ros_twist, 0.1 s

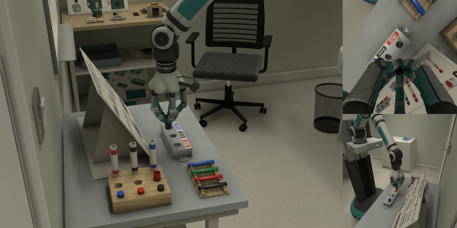R 645 -70 122, 0 0 -100, 99 12 0, 15, tips 0 -14 147, 13 -4 147, 9 13 146, -10 13 147, -15 -5 146. Base. Camera 490 1110 714, 11 -89 -44, -99 -11 -3

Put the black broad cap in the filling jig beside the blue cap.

twist: {linear: {x: -0.031, y: -0.110, z: -0.065}, angular: {x: 0.00, y: 0.00, z: 0.00}}
gripper: {position: 0.000}
thumb: {thumb_x: 0.000, thumb_y: 0.000, thumb_z: 0.000}
index: {index_x: 0.000, index_y: 0.000, index_z: 0.000}
middle: {middle_x: 0.000, middle_y: 0.000, middle_z: 0.000}
ring: {ring_x: 0.000, ring_y: 0.000, ring_z: 0.000}
little: {little_x: 0.000, little_y: 0.000, little_z: 0.000}
cmd_vel: {linear: {x: 0.000, y: 0.000}, angular: {z: 0.00}}
